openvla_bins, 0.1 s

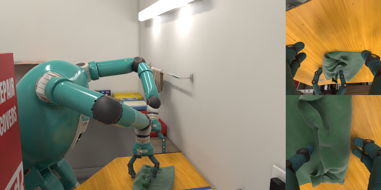R 4 344 1192, 3 98 18, -99 0 17, 75, tips 0 -46 145, 12 45 147, -12 45 147. L 40 271 1366, -7 98 -19, 99 4 -16, 110, tips 0 64 145, 12 -63 147, -12 -63 147. Base. Camera 1276, 0 -98 -18

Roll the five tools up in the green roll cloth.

128 128 128 128 128 127 151 128 128 128 128 128 128 128 128 128 128 128 128 128 128 128 223 128 128 128 128 128 128 128 128 128 128 128 128
